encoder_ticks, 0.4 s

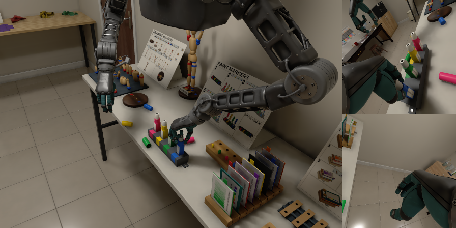R joints -28 51 -32 135 13 -45 11, 241 -141 1022, 0 0 -100, 71 70 0, 40, tips 15 19 125, 23 74 125, 6 75 125, -10 40 66. L joints -6 56 -84 118 -35 -33 53, 79 113 909, 1 0 -100, -53 85 0, 18, tips 16 -30 124, 23 -63 125, 6 -63 125, -10 -42 56. Torso joints 631. Base. Camera 683 706 1585, -57 -62 -54, -74 67 1
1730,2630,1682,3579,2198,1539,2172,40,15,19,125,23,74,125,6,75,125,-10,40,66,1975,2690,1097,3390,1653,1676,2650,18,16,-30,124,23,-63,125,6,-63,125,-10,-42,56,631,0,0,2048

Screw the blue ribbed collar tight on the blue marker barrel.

1730,2629,1682,3578,2199,1540,2171,41,15,19,125,23,74,125,6,75,125,-10,40,66,2288,2692,845,3380,2028,1798,2223,3,16,-47,119,23,-54,122,6,-55,122,-10,-42,57,631,0,0,2048
